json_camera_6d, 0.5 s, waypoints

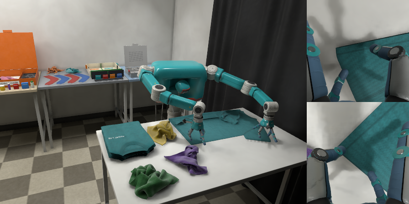R 281 238 1480, -2 93 36, 93 -12 36, 60, tips 0 -37 123, 90 0 114, 0 37 123, -96 0 109. L 756 229 1538, -2 93 37, -93 11 -34, 60, tips 0 37 123, 95 0 110, 0 -36 123, -96 0 109. Base. Camera 1615, 3 -92 -39
{"right": {"position": [0.281, 0.238, 1.480], "rotation": [-0.374, -0.343, 0.862, 0.927, -0.116, 0.356], "gripper": 0.060, "thumb": [0.000, -0.037, 0.123], "index": [0.090, 0.000, 0.114], "middle": [0.000, 0.037, 0.123], "ring": [-0.096, 0.000, 0.109]}, "left": {"position": [0.756, 0.229, 1.538], "rotation": [0.358, 0.350, -0.866, -0.934, 0.111, -0.341], "gripper": 0.060, "thumb": [0.000, 0.037, 0.123], "index": [0.095, 0.000, 0.110], "middle": [0.000, -0.036, 0.123], "ring": [-0.096, 0.000, 0.109]}, "base": [0.000, 0.000, 0.000]}

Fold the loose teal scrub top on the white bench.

{"right": {"position": [0.281, 0.258, 1.489], "rotation": [-0.373, -0.363, 0.854, 0.927, -0.120, 0.355], "gripper": 0.061, "thumb": [0.000, -0.038, 0.123], "index": [0.094, 0.000, 0.110], "middle": [0.000, 0.037, 0.123], "ring": [-0.096, 0.000, 0.109]}, "left": {"position": [0.760, 0.248, 1.549], "rotation": [0.356, 0.371, -0.858, -0.934, 0.111, -0.340], "gripper": 0.060, "thumb": [0.000, 0.037, 0.123], "index": [0.097, 0.000, 0.108], "middle": [0.000, -0.037, 0.123], "ring": [-0.096, 0.000, 0.110]}, "base": [0.000, 0.000, 0.000]}
